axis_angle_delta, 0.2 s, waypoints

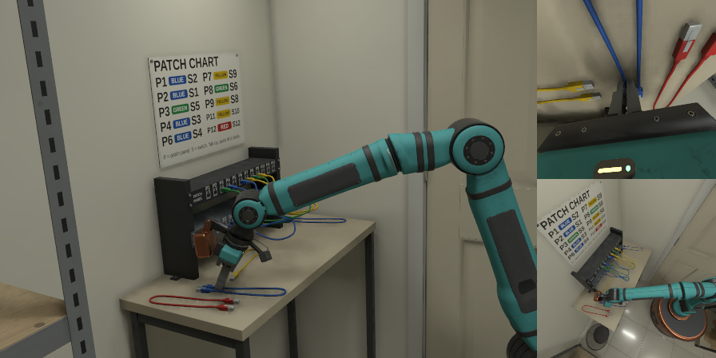R 752 427 15, 37 19 -91, -45 89 0, 4. Camera -175 1374 599, 60 -76 -23, -79 -61 -6

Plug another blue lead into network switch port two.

position: 0.9 -1.8 0.5; rotation: -0.02 0.02 -1.00 3.0; gripper: 0.0
